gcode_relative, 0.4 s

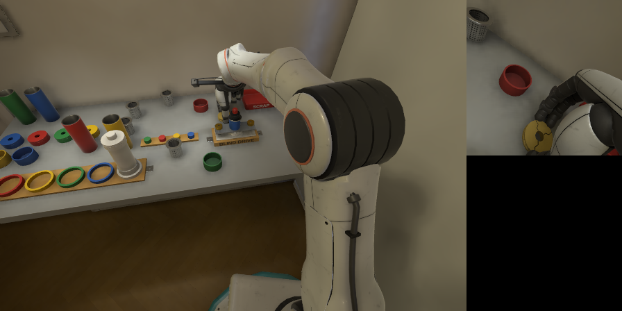R 715 267 21, 0 0 -100, 97 23 0, 48, tips 21 28 177, 34 97 178, 9 98 178, -14 57 86, -30 57 77. Base. Camera 20 165 556, 66 6 -74, 10 -100 0

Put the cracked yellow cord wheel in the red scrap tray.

G91 G1 X11.0 Y-13.0 Z33.1 A0.0 B0.1 C-8.4 S33.2
M100 (ring) 0.2 0.8 -4.5
M100 (little) -0.9 1.4 -3.3
